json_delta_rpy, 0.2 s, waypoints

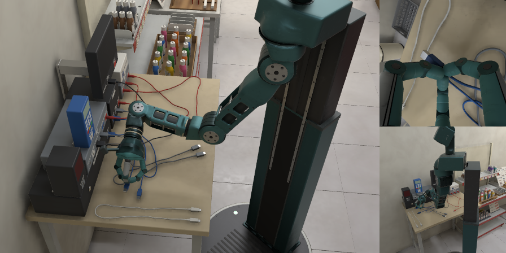R 463 -251 53, 41 29 -86, -65 -57 -50, 0, tips 0 -7 132, 8 5 138, -8 5 138. Base. Camera 957 580 1220, -49 -53 -69, -74 67 1

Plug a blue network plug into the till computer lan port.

{"arm": {"position": {"x": -16.5, "y": -17.8, "z": 43.1}, "rotation": {"roll": -1.1, "pitch": -3.0, "yaw": -11.5}, "grip": 0.01, "thumb": {"thumb_x": 0.0, "thumb_y": 7.0, "thumb_z": -5.0}, "index": {"index_x": -21.0, "index_y": -12.0, "index_z": -19.0}, "middle": {"middle_x": 20.0, "middle_y": -12.0, "middle_z": -18.0}}}
